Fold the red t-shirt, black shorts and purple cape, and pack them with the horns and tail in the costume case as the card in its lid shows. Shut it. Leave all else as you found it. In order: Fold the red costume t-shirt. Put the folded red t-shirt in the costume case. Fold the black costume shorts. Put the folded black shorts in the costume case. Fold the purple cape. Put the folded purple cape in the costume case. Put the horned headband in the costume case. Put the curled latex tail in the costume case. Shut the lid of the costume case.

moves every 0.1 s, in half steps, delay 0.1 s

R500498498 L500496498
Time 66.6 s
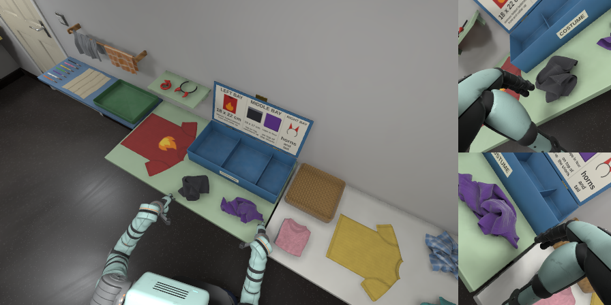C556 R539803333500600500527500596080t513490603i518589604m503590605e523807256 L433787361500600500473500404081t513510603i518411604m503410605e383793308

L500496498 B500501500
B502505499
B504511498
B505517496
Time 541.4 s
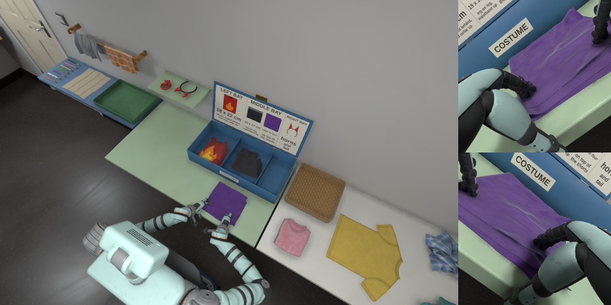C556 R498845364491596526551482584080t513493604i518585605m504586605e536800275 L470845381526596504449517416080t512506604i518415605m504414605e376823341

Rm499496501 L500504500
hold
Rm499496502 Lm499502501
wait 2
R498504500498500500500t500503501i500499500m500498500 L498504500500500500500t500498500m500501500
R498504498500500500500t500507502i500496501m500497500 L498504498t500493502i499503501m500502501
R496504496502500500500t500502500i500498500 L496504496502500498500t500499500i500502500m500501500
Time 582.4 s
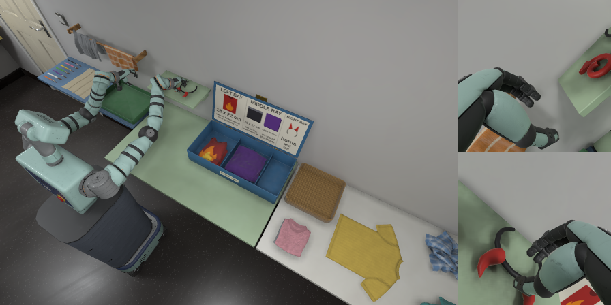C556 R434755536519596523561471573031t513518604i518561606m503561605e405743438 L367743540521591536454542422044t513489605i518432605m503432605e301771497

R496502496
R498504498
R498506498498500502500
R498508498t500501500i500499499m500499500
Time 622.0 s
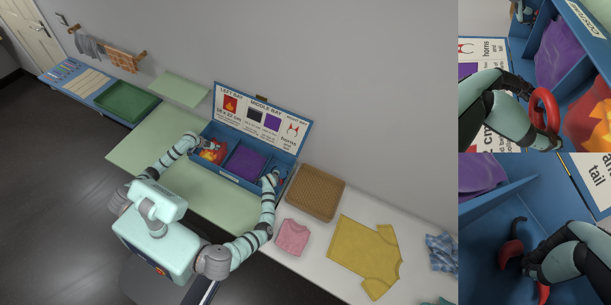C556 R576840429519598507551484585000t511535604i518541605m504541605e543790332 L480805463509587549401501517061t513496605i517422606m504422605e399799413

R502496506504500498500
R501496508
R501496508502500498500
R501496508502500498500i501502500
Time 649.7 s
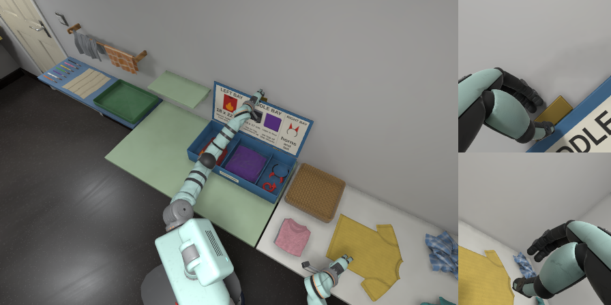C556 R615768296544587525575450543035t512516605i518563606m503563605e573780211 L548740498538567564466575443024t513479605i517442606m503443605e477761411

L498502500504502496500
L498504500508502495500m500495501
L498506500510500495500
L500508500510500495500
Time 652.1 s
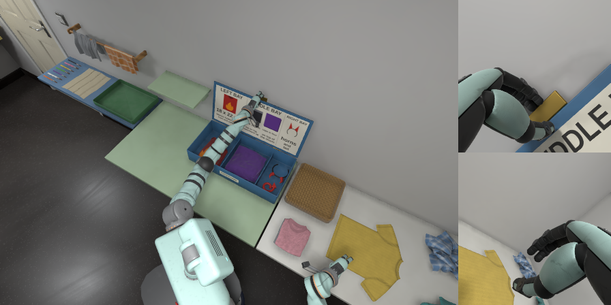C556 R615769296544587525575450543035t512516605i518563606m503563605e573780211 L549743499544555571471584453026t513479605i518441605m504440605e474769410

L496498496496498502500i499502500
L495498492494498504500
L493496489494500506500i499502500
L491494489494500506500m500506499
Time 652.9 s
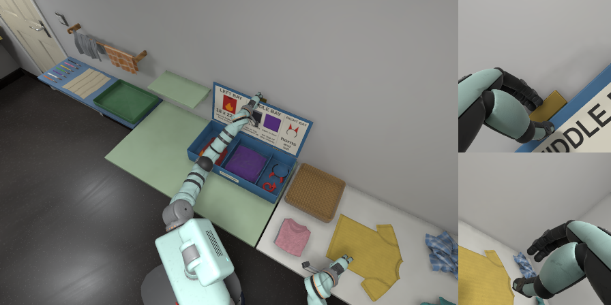C556 R615769296544587525575450543035t512516605i518563606m503563605e573780211 L547742495540562567468578446027t513479605i517441606m503439606e473768411

L493498491492500505500m500508497
L493498491492498505500m500509497
L493498491492498505500i500499500
L493500491492500505500m500510497
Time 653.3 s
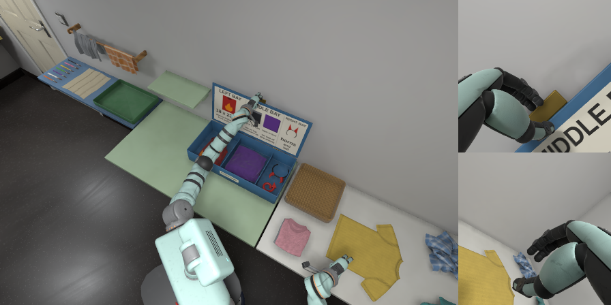C556 R615769296543587525575450543035t512516605i518563606m503563605e573780211 L546742493538567563465574442025t513479605i518443605m503439606e473767411

L491500491492500503500
L491500491492500503500
L493502491492500505500m500511497
L492502493494500506500i500499501
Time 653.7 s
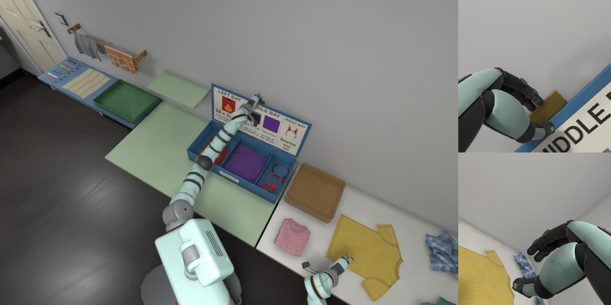C556 R615769296544587525575450543035t512516605i518563606m503563605e573780211 L544741491536572560463570439026t513479605i518443605m503440606e472767411

L494502496494500504500
Lm501511497
hold
Li500498500m501512496
Li500497500
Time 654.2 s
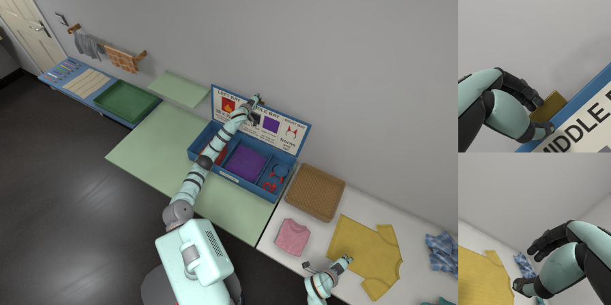C556 R615769296544587525575450543035t512516605i518563606m503563605e573780211 L543741490535574558462567437025t513479605i518443605m504440606e473766411

L498504500
L498502500496500502500i500496501m500512496
L498502500494500504500
L496502498490500505500m500513496
L494500496487500507500i500495501
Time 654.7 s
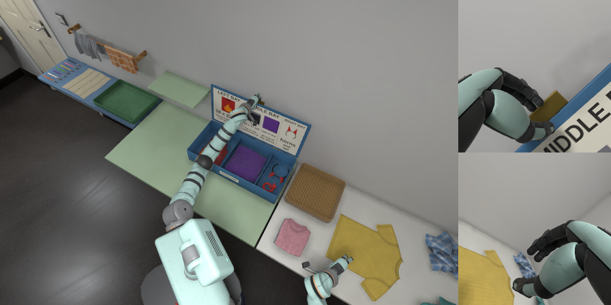C556 R615769296544587525575450543035t512516605i518563606m503563605e573780211 L543741490534575557461566436025t513479605i518444605m503441605e473765411

L494500496487500509500
L494502496487500507500
L492500493487500507500i500498500m500502499
L491494489487500507500i500502500m500492503
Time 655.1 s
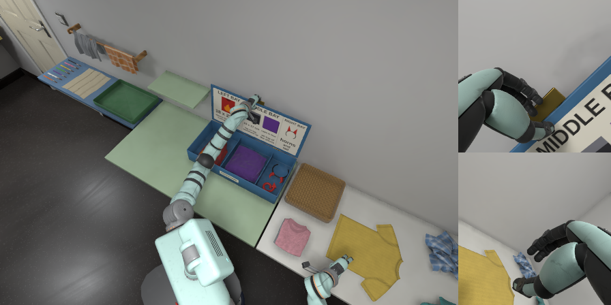C556 R615769296543587525575450543035t512516605i518563606m503563605e573780211 L542741489530582550458558430021t513479605i518439606m504452602e475762411

L491492485487500507500m500490503
L491494483489500507500i500502500
L491496483489500507500
L489496483489498507500
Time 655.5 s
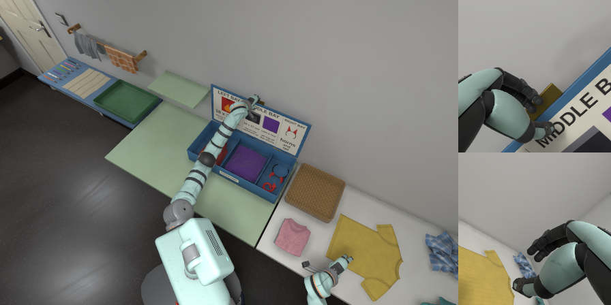C556 R615768296544587525575450543035t512516605i518563606m503563605e573780211 L541741486525587542455549425025t513479605i518441606m504443605e476759411

L488498479490498505500
L486500477490500505500
L486498479490500505500
L489496483494500504500
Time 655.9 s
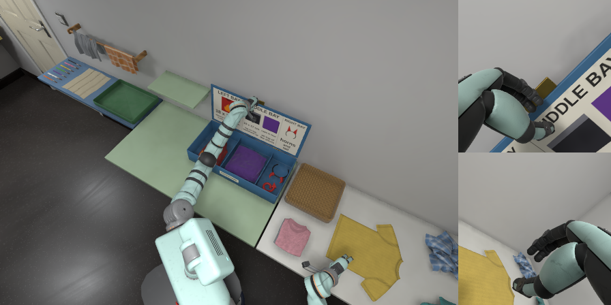C556 R615769296544587525575450543035t512516605i518563606m503563605e573780211 L538742482520592534453539421025t513479605i518442606m504442605e477759411

L493496489498500502500
hold
hold
L498496498
L500490500
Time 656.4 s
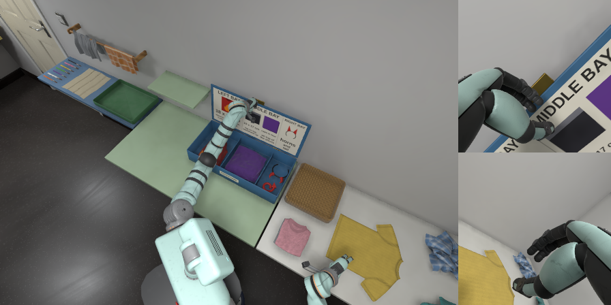C556 R615769296544587525575450543035t512516605i518563606m503563605e573780211 L537742480519593532453537420025t513479605i518442606m504442605e477759411

L502484502t500501500i500499500m500498501
L504480504502502498500
L507478509504502498500t500502500m500498500
L507480513506500498500
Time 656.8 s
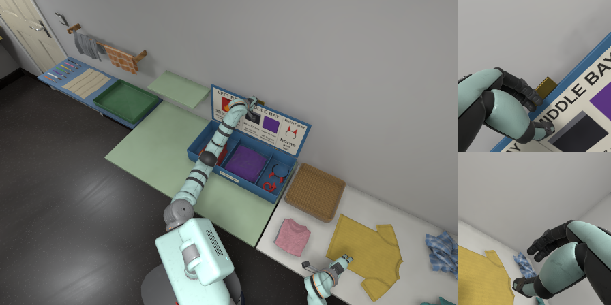C556 R615769296544587525575450543035t512516605i518563606m503563605e573780211 L538739481520593532452538421026t513480605i518441606m504441606e478756411

L509482515506500496500i500499500
L511486515504500496500
L511488517504500496500t500501500m500499500
L511492519506500496500
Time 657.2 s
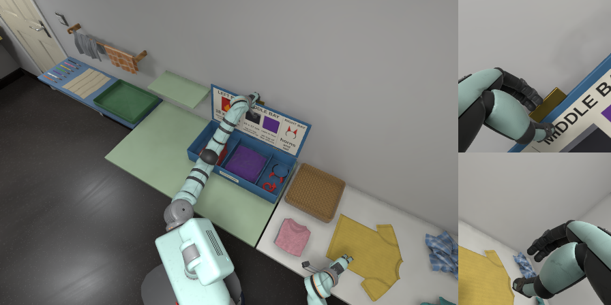C556 R615769296544587525575450543035t512516605i518563606m503563605e573780211 L540736485521591535453541422029t513481605i518440606m504440605e480752411

L512494521506500496500
L512498523506500496500
L512500521506500496500
L511504515504500496500
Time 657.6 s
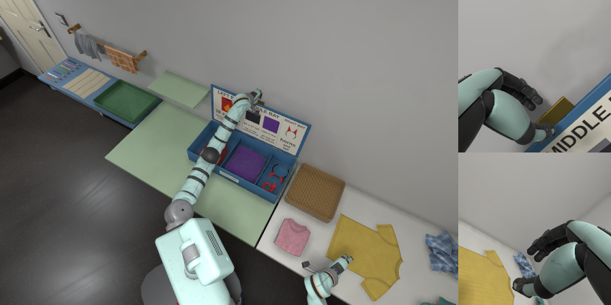C556 R615769296544587525575450543035t512516605i518563606m503563605e573780211 L544736491524589539454546424030t513482605i518440606m504439605e482747410

L505508510m500501500
L502514504
L500520500t500499500
L498520498500500500500
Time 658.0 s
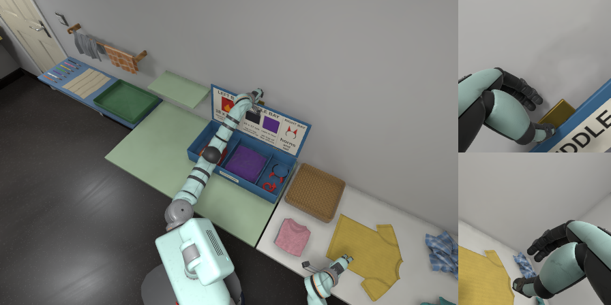C556 R615769296544587525575450543035t512516605i518563606m503563605e573780211 L545738494524588541454547425029t513482605i518440606m504440605e483747410

L498514496
L498506496498500502500
hold
L496496496500500500500
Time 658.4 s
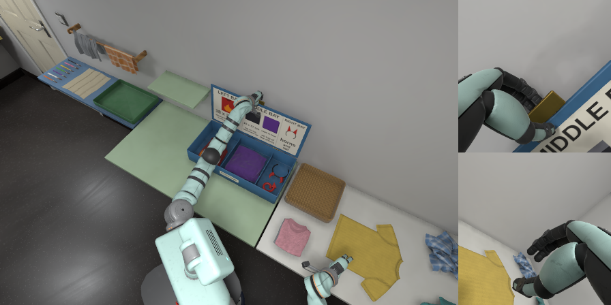C556 R615769296544587525575450543035t512516605i518563606m503563605e573780211 L546742494524589540454546424028t513481605i518440606m504440605e482749410

hold
hold
L498498498t500499500i500502499m500502500
Lt500496499i500505499m500501500
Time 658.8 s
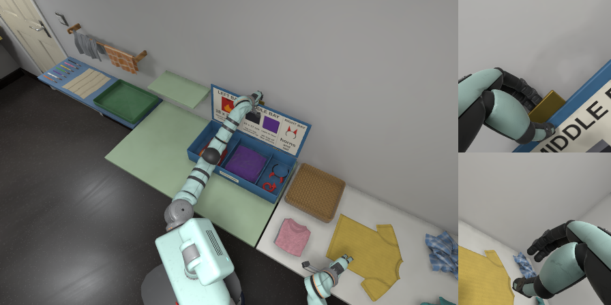C556 R615769296544587525575450543035t512516605i518563606m503563605e573780211 L545742494524589540454546424028t513481605i518440606m504440605e482749410

Lt500498500i500504500m500502500
Lt500496500i500504500m500505500
Lt500497500i500504500
L498496496500500498500t500496500i500505500m500505500
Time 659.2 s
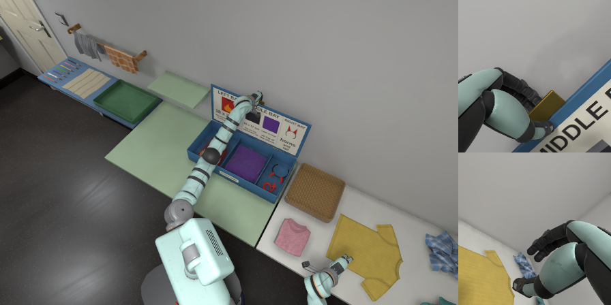C556 R615769296544587525575450543035t512516605i518563606m503563605e573780211 L546742494524589540454546424019t513477604i518446605m504445605e482749410

Lt500496500m500504500
Lm500503500
Lt500499500i500502500m500501500
Lt500495498i500505498m500502499
Lt501491497i500507497m500503498
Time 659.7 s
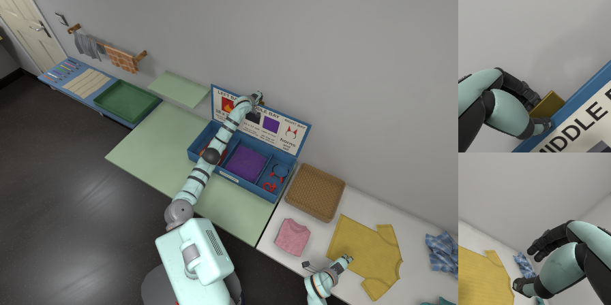C556 R615769296544587525575450543035t512516605i518563606m503563605e573780211 L546742494525588540454547424012t513474604i518449606m504448605e482750410

Li500507498m500503499
hold
hold
L496496496t500495499m500501500
hold
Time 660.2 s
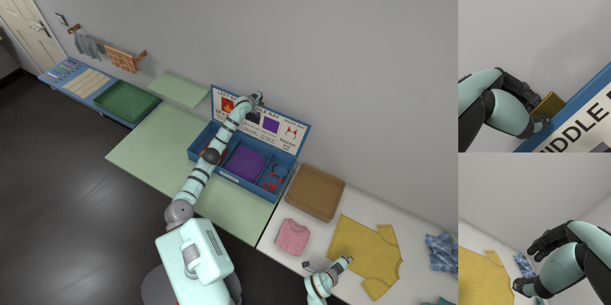C556 R615769296544587525575450543035t512516605i518563606m503563605e573780211 L546742494525588540454547424004t514469603i518453605m504451604e482750410

Lt500497500
Lt500499500i499503499
Lt499500500i499502499
Lt500501500m500500501
L494496494t500502501i500501500m500499501
L489494485502500500500
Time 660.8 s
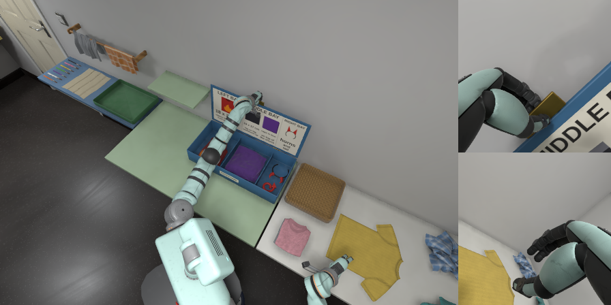C556 R615769296543587525575450543035t512516605i518563606m503563605e573780211 L545742493525588540454547424005t513470604i517452605m504451605e482750410

L484494475t500502500i501500500
L478496466t499500500i500501500m500501500
L473498460
L473498458t500501500i500497500m500498500
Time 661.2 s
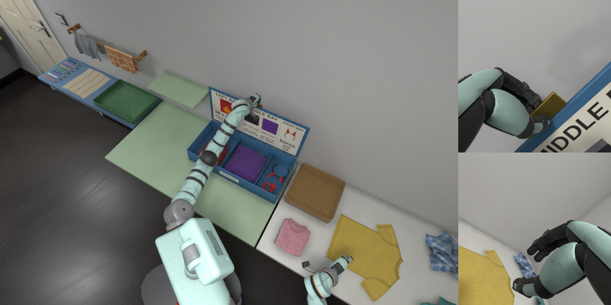C556 R615769296543587525575450543035t512516605i518563606m503563605e573780211 L542741488525588541454548425007t513471604i518452605m504451605e478756411

L475500460i500497500m500498500
L480500466
hold
hold
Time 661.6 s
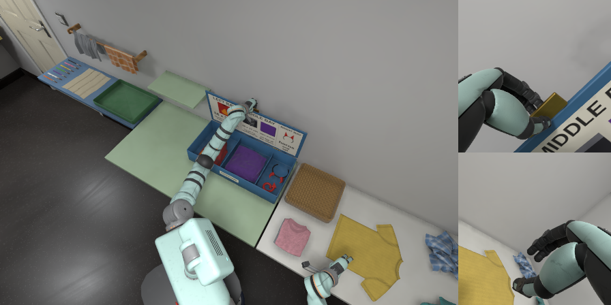C556 R615768296544587525575450543035t512516605i518563606m503563605e573780211 L537742481525588541454548425010t513472604i518450605m504450605e474764411

hold
L493498489
L488500479t500499501
L482504471
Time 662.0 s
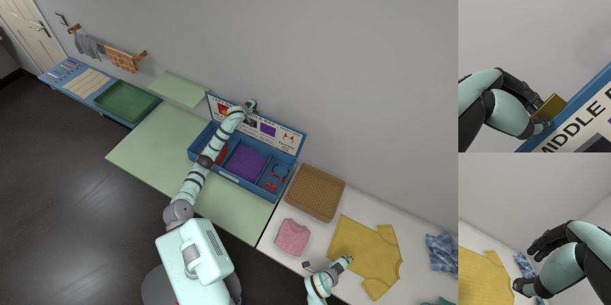C556 R615769296543587525575450543035t512516605i518563606m503563605e573780211 L537742479524588541454547425010t513472604i518450605m504449605e473765411

L477506464
L475506462
L477508460
L477510462500500498500t500500499
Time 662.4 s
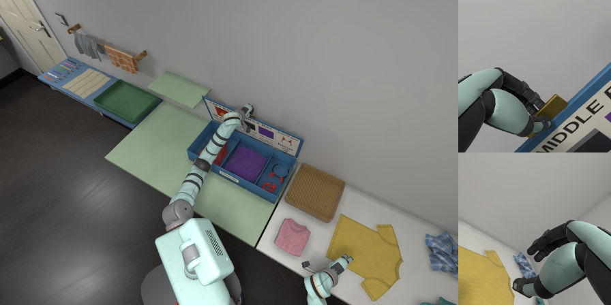C556 R615769296544587525575450543035t512516605i518563606m503563605e573780211 L532744472525588541454548425010t513472605i518450605m504449605e470771411

L477512462502500498500
L477514462504500498500
L477514462504500498500
L477516462502500498500
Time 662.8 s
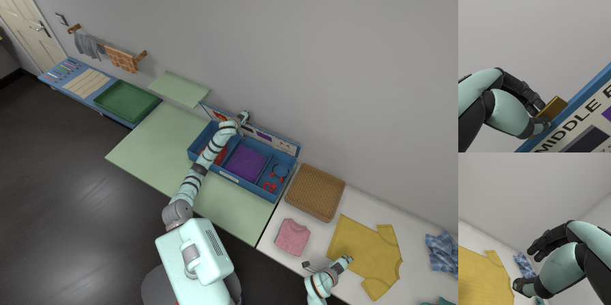C556 R615769296543587525575450543035t512516605i518563606m503563605e573780211 L527748464526586543455550426011t513473604i518450605m504449605e466779409

L479518464502500498500t500498499
L479518464504500496500
L479520464506500496500t500497500
L478520466508500497500
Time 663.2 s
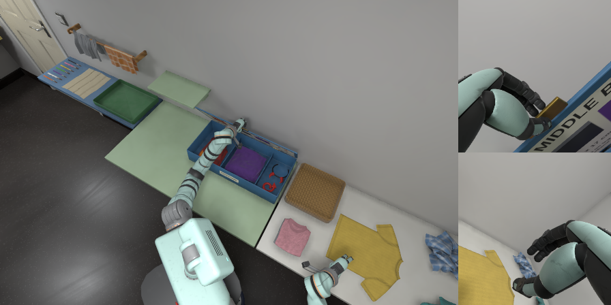C556 R615769296543587525575450543035t512516605i518563606m503563605e573780211 L523752456528584546456554428011t513473604i518450605m504449605e461787406

L480522466508500495500
L480524466508500495500
L480526466510500495500
L480526468511500493500
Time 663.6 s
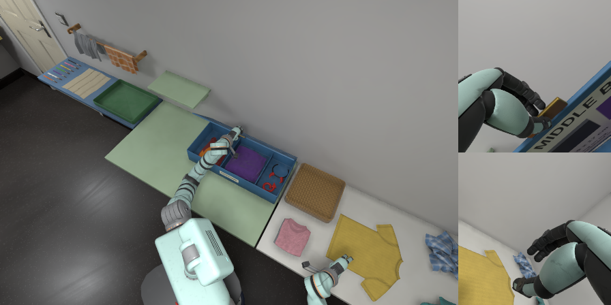C556 R615769296543587525575450543035t512516605i518563606m503563605e573780211 L519758449531580552459560432010t513473605i518450605m504449605e454796401

L480526470509500493500t500497499
L480528470508500495500
L482530471508500495500
L484532473510500495500
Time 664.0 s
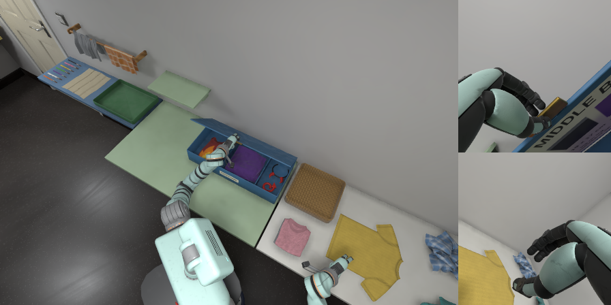C556 R615769296543587525575450543035t512516605i518563606m503563605e573780211 L515764443535574558462567437010t513472605i518450605m504449605e446804395

L484532473510500495500
L484532473508500495500
L484534475508500495500
L484534477510500495500t501497499e455520459
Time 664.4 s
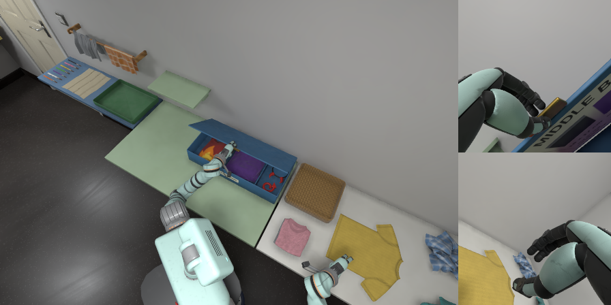C556 R615769296543587525575450543035t512516605i518563606m503563605e573780211 L511772437538568563465573442010t512472604i518450605m504449605e437811385

L486532477508500495500e457516459
L489526481506500494500e469514462
L491518487506500496500e480510470
L494508494
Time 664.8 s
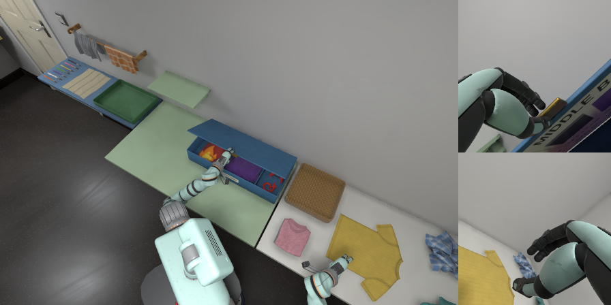C556 R615768296544587525575450543035t512516605i518563606m503563605e573780211 L509779433540562567468578447010t513472604i518450605m504449605e428815376

hold
hold
L496504494500500498500
L495512490502500496500
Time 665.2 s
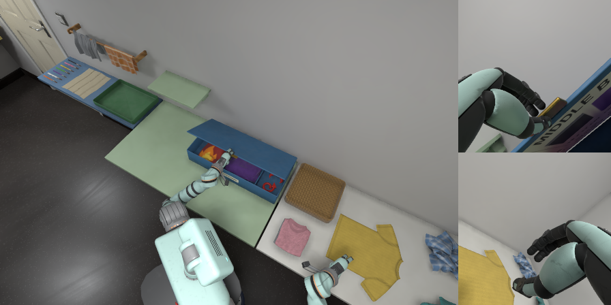C556 R615769296543587525575450543035t512516605i518563606m503563605e573780212 L508780432541561568469579447010t513472604i518450605m504449605e426816373

L493520487506502496500t500497500
L491526485508502497500
L489530485508500495500
L491530487506500494500
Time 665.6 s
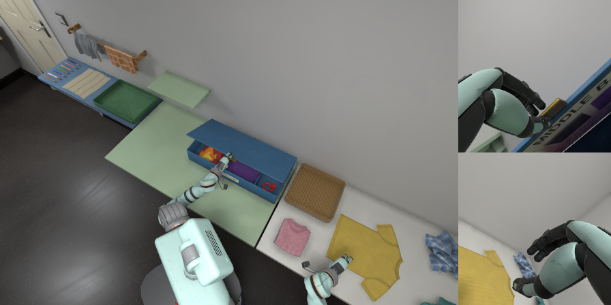C556 R615769296544587525575450543035t512516605i518563606m503563605e573780211 L507786430543557570470582451010t513473605i518450605m504449605e422818367

L491530487506500496500t500496499
L491532487508500497500
L493532489508500495500
L493532489508500495500
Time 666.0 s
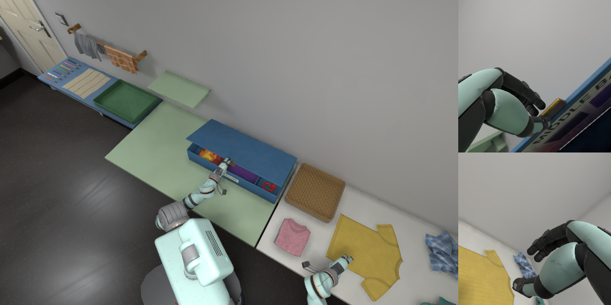C556 R615769296543587525575450543035t512516605i518563606m503563605e573780212 L506793427545551573473586456010t512472605i518450605m504449605e419820356

L493532489506500494500e502510452
L493532491506500494500e505508454
L493532491506500496500e507506456
L495532492506500496500t501496498e509504461
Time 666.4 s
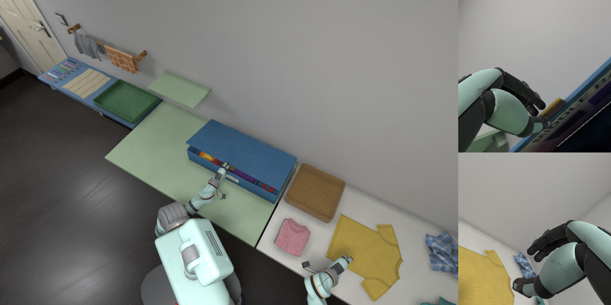C556 R615769296543587525575450543035t512516605i518563606m503563605e573780212 L504801425547545576477589461010t512472605i518450605m504449605e420823345

L494532494506500496500e515506461
L494532496506500496500e521506457
L494532496506500496500t501497499e523506460
L494532494506500496500e510502477
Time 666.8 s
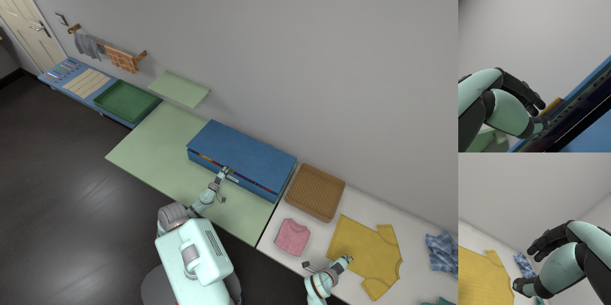C556 R615769296544587525575450543035t512516605i518563606m503563605e573780212 L504809424548540578479592466009t513471604i518450605m504449605e424824333

L496526496e490498501
L498516498504500498500e483494515
L496506498504500498500e489496511
Lt500498500
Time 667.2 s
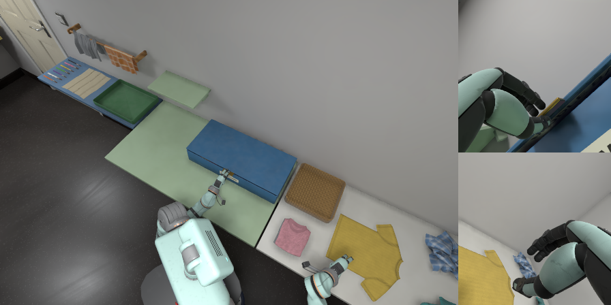C556 R615768296544587525575450543035t512516605i518563606m503563605e573780212 L503814424548537579481593468009t513472604i518450605m504449605e422823334

hold
hold
L498496498
L498498500
L498500500t500496499e489498515
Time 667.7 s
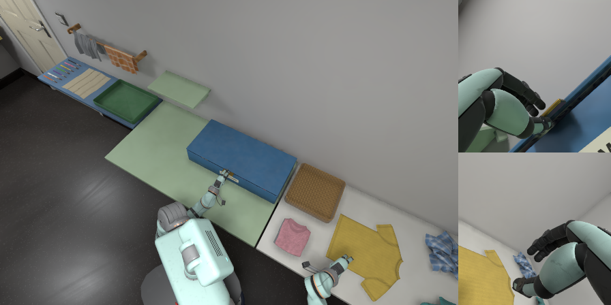C556 R615769296543587525575450543035t512516605i518563606m503563605e573780212 L503814424548537579481593469011t513473605i518450605m504449605e422823334

L498502498e485496519
L498504498502500498500e487496517
L498504500t500495499e489494515
L498502500e491496515
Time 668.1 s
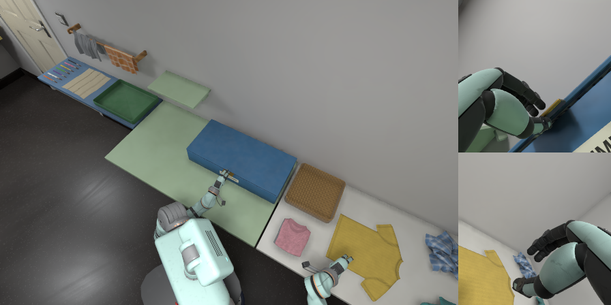C556 R615769296544587525575450543035t512516605i518563606m503563605e573780212 L503815424549536580481593469011t512473605i518450605m504449605e418822338

L498502498e491496513
L498504498e493498512
L498502498e495498508
L498502500
